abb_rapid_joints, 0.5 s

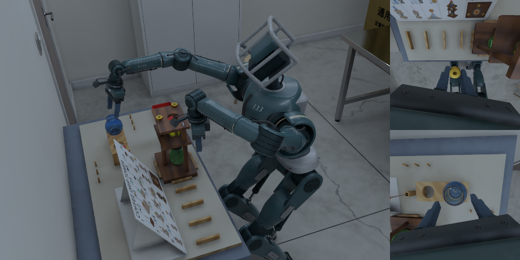R joints 112 29 -118 41 -64 79 -6, 665 -324 206, 25 6 -97, 24 -97 0, 72. L joints 132 35 -105 103 -55 93 51, 396 132 273, 0 0 -100, -22 -97 0, 24. Torso joints 307. Base. Camera 717 1250 1252, -21 -76 -61, -95 30 -5
T_ROB_R: MoveAbsJ [111.8,28.5,-117.5,40.5,-63.7,79.2,-5.5], vmax, fine, tool0;
T_ROB_R: g_MoveTo 72.1;
T_ROB_L: MoveAbsJ [132.0,35.3,-105.5,102.9,-55.0,93.0,50.8], vmax, fine, tool0;
T_ROB_L: g_MoveTo 24.4;
Set_torso [307.2];
Set_base [0.0,0.0,0.0];

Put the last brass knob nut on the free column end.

T_ROB_R: MoveAbsJ [111.8,28.5,-117.5,40.6,-63.7,79.2,-5.5], vmax, fine, tool0;
T_ROB_L: MoveAbsJ [133.8,16.4,-103.1,84.0,-48.1,95.6,62.8], vmax, fine, tool0;
T_ROB_L: g_MoveTo 20.5;
Set_base [0.0,0.1,0.0];
